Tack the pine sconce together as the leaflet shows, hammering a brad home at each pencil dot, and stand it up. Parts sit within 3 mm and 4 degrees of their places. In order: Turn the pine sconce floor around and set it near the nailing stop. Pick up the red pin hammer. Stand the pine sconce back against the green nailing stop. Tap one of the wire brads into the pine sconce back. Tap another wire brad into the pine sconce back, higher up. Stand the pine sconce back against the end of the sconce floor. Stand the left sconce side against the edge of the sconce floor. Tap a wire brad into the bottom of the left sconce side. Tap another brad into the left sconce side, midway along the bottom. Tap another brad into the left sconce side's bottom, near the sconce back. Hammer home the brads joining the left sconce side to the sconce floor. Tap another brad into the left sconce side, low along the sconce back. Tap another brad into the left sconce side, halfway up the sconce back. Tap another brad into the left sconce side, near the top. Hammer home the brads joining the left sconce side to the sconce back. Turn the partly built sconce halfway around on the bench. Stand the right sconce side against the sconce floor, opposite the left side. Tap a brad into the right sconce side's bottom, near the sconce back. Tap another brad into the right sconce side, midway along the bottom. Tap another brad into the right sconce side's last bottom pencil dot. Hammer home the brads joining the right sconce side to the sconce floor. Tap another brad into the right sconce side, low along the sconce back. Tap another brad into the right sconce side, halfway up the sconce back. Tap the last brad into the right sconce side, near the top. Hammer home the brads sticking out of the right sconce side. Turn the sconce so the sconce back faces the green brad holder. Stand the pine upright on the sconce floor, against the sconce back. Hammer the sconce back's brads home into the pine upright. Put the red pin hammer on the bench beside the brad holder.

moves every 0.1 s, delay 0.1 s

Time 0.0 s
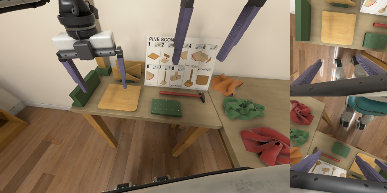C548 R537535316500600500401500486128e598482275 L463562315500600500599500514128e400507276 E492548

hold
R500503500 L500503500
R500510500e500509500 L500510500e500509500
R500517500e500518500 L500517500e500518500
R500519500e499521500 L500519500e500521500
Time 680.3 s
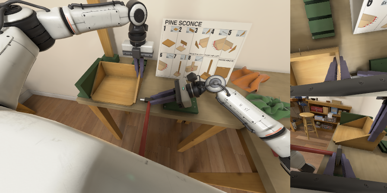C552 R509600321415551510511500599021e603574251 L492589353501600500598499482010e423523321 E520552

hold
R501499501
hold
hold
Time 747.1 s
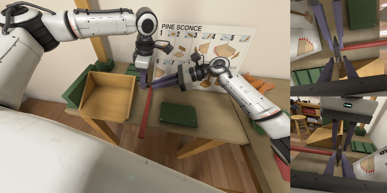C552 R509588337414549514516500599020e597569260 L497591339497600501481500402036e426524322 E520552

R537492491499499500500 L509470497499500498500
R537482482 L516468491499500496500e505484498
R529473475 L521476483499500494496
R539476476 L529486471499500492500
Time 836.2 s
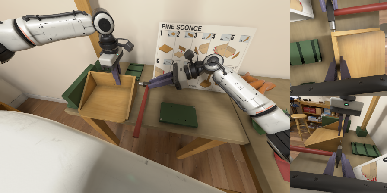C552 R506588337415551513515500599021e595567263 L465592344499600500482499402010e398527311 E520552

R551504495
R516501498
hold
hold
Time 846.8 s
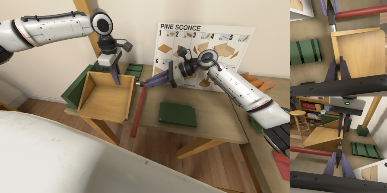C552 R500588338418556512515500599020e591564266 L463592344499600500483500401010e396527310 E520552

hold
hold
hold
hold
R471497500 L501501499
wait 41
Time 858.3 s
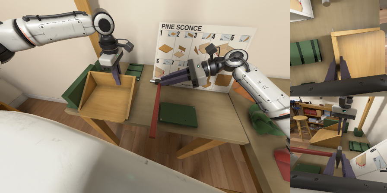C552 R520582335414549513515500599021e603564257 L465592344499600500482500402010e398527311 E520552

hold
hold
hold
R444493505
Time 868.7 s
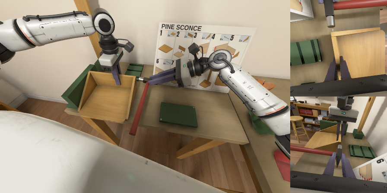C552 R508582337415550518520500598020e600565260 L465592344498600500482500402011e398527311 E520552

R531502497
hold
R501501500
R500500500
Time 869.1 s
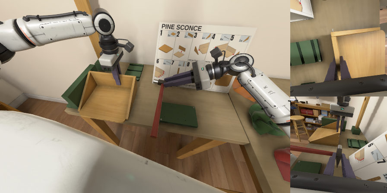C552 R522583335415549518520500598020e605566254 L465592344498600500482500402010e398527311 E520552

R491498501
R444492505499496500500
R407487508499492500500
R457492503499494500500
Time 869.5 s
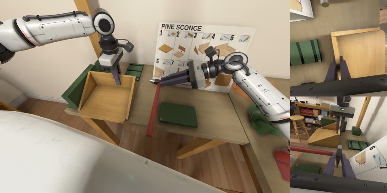C552 R512582336414549516518500598020e600565259 L464592344498600500482500402010e397527311 E520552

R527497496
R551507494
R555505496
R532503497
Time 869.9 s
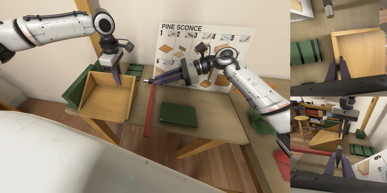C552 R514581336414549511513500599020e599564261 L465592344498600500482500402010e398527311 E520552

R511501499
hold
R500499500
hold
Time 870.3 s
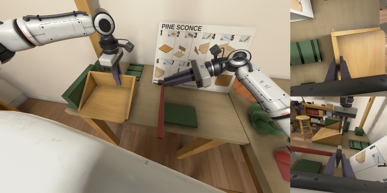C552 R522582335414549511513500599020e603564258 L465592344498600500482500402010e398527311 E520552

hold
R445493505
R403487508
R453492502
R528498497
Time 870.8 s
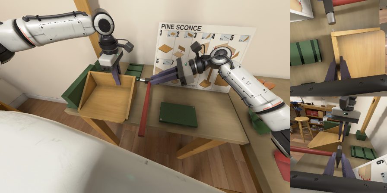C552 R502581337415551511513501599021e594563265 L464592344498600500482500402011e398527311 E520552

R551507495
R553505496
R531502497
R510500499
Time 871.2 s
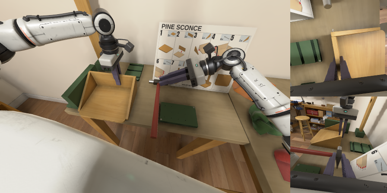C552 R519581336414549511512500599020e601564259 L465592344498600500482500402010e398527311 E520552

R501500500
hold
R491498501
R443494505499502500500
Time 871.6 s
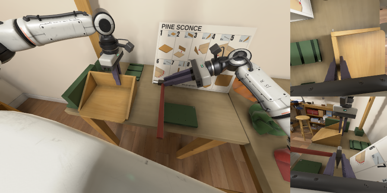C552 R522582336414549511513500599020e602564258 L465592344498600500482500402010e398527311 E520552

R407490508499504500500
R458494502
R528497496
R552506495500500503500
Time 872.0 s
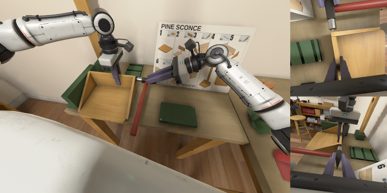C552 R503579337415551514516500599021e595563265 L464592344498600500482500402011e398527311 E520552

R555506496
R532503497
hold
hold
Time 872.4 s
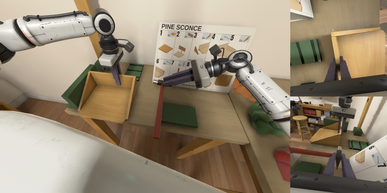C552 R522582335414549514516500599020e603565257 L465592344498600500482500402010e398527311 E520552

hold
R503504498499498500500
R502510496499496501500
R484519494
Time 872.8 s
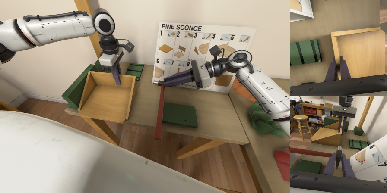C552 R522583335414550512514500599020e604565257 L465592344498600500482500402010e398527311 E520552

R468523493
R475516495
hold
hold
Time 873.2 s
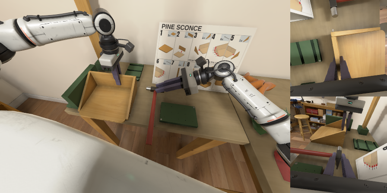C552 R513591333414549511513500599020e600570257 L465592344498600500482500402010e398527311 E520552

hold
hold
hold
R500511500
R501521500
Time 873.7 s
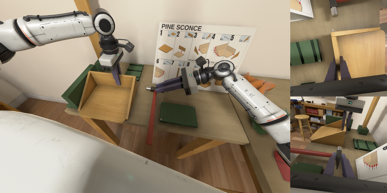C552 R513591333414549511513500599020e600569257 L465592344498600500482500402010e398527311 E520552

R501519499
R500511500500500499510
hold
R500503500
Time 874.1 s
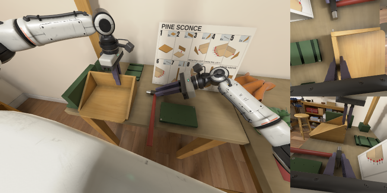C552 R513598333414549511513500599020e599572256 L465592344498600500482500402010e398527311 E520552

hold
hold
hold
R503498500
R506497500
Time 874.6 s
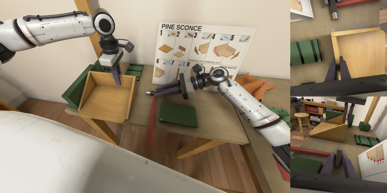C552 R513598333414550511513500599030e599572256 L465592344498600500482500402010e398527311 E520552

R507501501
R506506502
R502506502500501501500
R498504502500502501500
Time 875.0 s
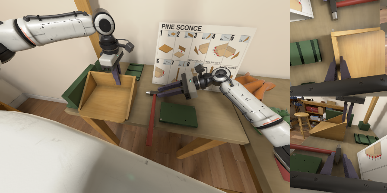C552 R516599333414550511513500599030e600572255 L465592344498600500482500402010e398527311 E520552

R496502502500503500500
R495501502500504500500
R496501501
R499500501500501500500
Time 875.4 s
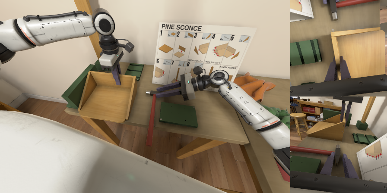C552 R514600334414549515518500598031e600574254 L465592344498600500482500402010e398527311 E520552

hold
R500500501500500500469
hold
R499500500
hold
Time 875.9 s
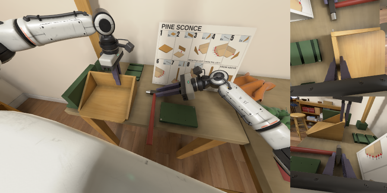C552 R514600334414549516518500598021e600574254 L465592344498600500482500402010e398527311 E520552

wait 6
R500498500
R500494500
R500488500
R500485500
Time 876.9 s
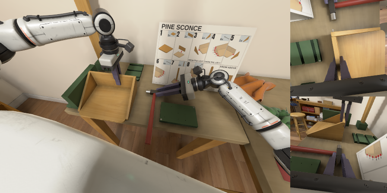C552 R514599334414549516518499598020e600573254 L465592344498600500482500402010e398527311 E520552

R500489500
hold
hold
hold
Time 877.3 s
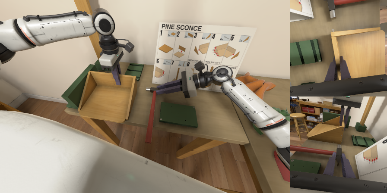C552 R514595334414549516518499598020e601572255 L465592344498600500482500402010e398527311 E520552

R506488501499501500500
R513476501499502500500
R518472502
R519475503499500501500
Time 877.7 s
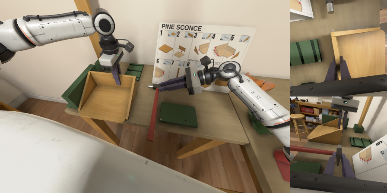C552 R518589334415550517520500598020e603569254 L465592344498600500482500402010e398527311 E520552

R513484503
R495494502
R444495505
R409491507
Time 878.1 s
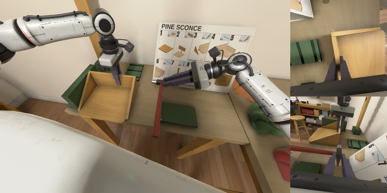C552 R519583336415549517520500598020e604566255 L464592344498600500482500402010e398527311 E520552

R458494502
R529499497
R552506495
R554506495
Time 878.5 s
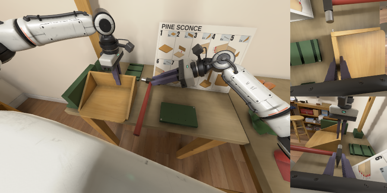C552 R511582336415550517519500598020e599565260 L465592344498600500482500402010e398527311 E520552

R531503497
R510500499
hold
R500500500
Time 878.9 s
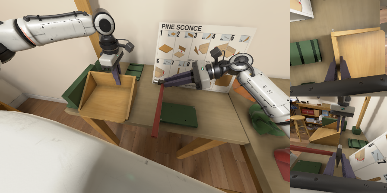C552 R523583335415549517519500598020e605566255 L465592344498600500482500402010e398527311 E520552

R490499501
R443492506499496500500
R407487508499493500500
R458493503499495500500
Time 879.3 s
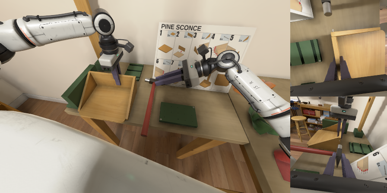C552 R506581337414549513515500599020e599565260 L464592344498600500482500402010e398527311 E520552

R500499500499500500500 L500500500500500500500
hold
hold
hold
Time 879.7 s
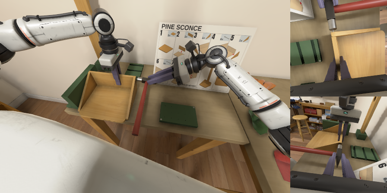C552 R503581337415552512514501599020e594563265 L465592344499600500482500402010e398527311 E520552

hold
R505500499
R536503496500499502500 L499500500501501500500
R565504494500499503500
R550503495500499502500 L499500500
R517500498
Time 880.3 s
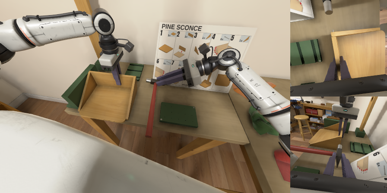C552 R518582336414550511513500599020e601565259 L465592344499600500482500402010e398527311 E520552

L499500500
hold
hold
hold
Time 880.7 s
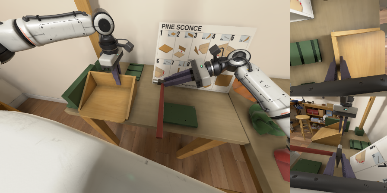C552 R522583336414550511512500599020e602564258 L465592344499600500482500402010e398527311 E520552

R445494505
R403490508
R453495502
R528499497
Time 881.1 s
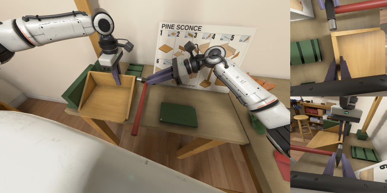C552 R502581337416553510512501599021e593564265 L464592344499600500483500401011e398527310 E520552

R551507494
R553505496
R531502497
R510500499
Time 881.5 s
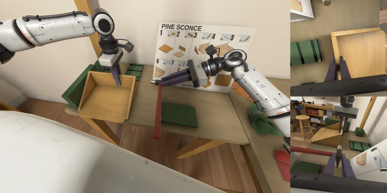C552 R521583336414549511512500599020e601565259 L465592344499600500482500402010e398527311 E520552

hold
hold
R446493505499501501500
R405487508
R453491502
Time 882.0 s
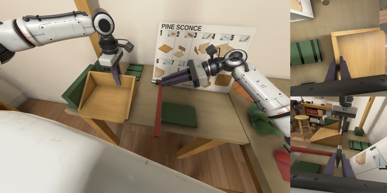C552 R513582337414549511513500599020e598565261 L464592344499600500482500402010e397527311 E520552

R527497497
R551506495
R554505496
R531502497
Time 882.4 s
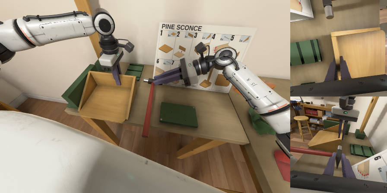C552 R513581336414549512513500599020e599565260 L465592344498600500482500402010e398527311 E520552

R510500499
hold
hold
R500500499499501500500
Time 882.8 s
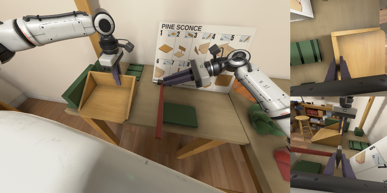C552 R521582336414549512513500599020e602565258 L465592344498600500482500402010e398527311 E520552

hold
R471496503499500500500
R419490508499499500500
R426490505
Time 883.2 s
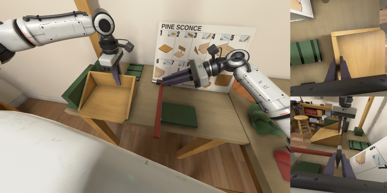C552 R517582336414549512514500599020e600565259 L464592344498600500482500402010e398527311 E520552

R499497498
R540502495
R557507495
R544504496
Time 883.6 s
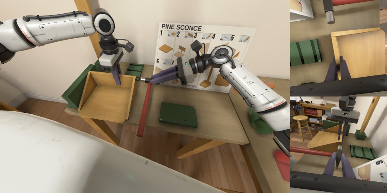C552 R510581337414550512513500599021e598564262 L465592344498600500482500402011e398527311 E520552

R519501498
R504500500
hold
hold
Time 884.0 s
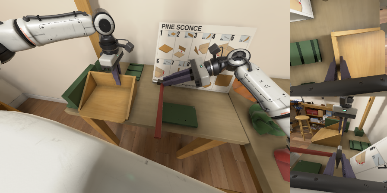C552 R521582336414550511513500599021e602564258 L465592344498600500482500402010e398527311 E520552

hold
R445493505499499501500
R405489508
R454494502500499500500
R500499500499500500500 L500500500500500500500
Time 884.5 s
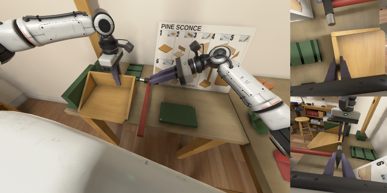C552 R502580337414551510512501599021e593563266 L465592344498600500482500402011e398527311 E520552

hold
hold
hold
hold
R505499499500500501500
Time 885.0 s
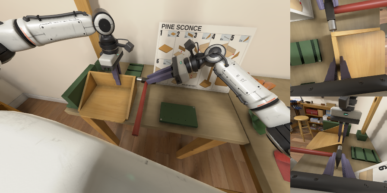C552 R502580338415551510512501599021e593563266 L465592344499600500482500402010e398527311 E520552

R536501496500500502500
R565504493500500502500 L499500499501501499500
R550502495
R517500498 L499500500
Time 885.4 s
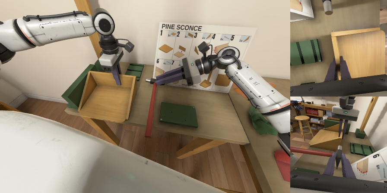C552 R517581336414550511512500599021e600564260 L465592344499600500482500402010e398527310 E520552

hold
hold
R446493505
R405489508
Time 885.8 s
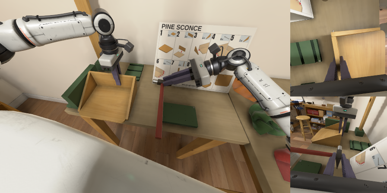C552 R521582336414550511512500599021e602564259 L465592344499600500482500402010e398527311 E520552

R454494502
R528499496
R551507495
R553505496 L500500500
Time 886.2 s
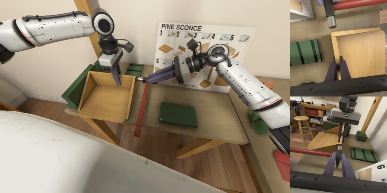C552 R506580337414550511512500599021e596563264 L465592344499600500482500402011e398527311 E520552

R531503497
R510500499
hold
hold
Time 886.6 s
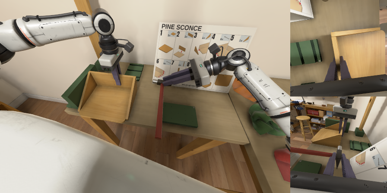C552 R521582336414549511512500599021e602564259 L465592344499600500482500402010e398527311 E520552

R503505497
R502511494
R486520493
R471525493
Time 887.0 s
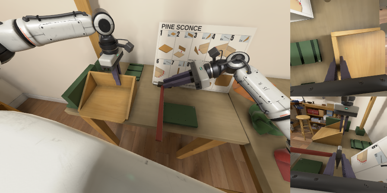C552 R521585334414549511512500599021e603565257 L465592344499600500482500402010e398527311 E520552

R476517495
R492505498
hold
hold
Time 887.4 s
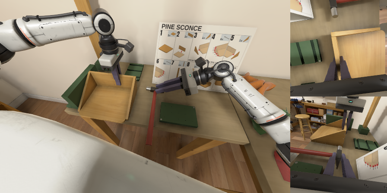C552 R513592332414550511512500599021e600570257 L465592344499600500482500402010e398527311 E520552

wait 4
R500499500
hold
R500499500
hold
R500505500
R500515500
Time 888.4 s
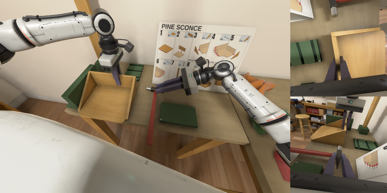C552 R513591333414550511512500599021e600570257 L465592344499600500482500402010e398527311 E520552

R500519499
R500513500
R500507500500500500510
R500504500501500499509
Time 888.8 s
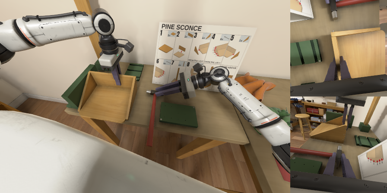C552 R513598333413549510512500599021e599572256 L465592344499600500482500402010e398527311 E520552

hold
R501503499500500500500
R500500500
hold
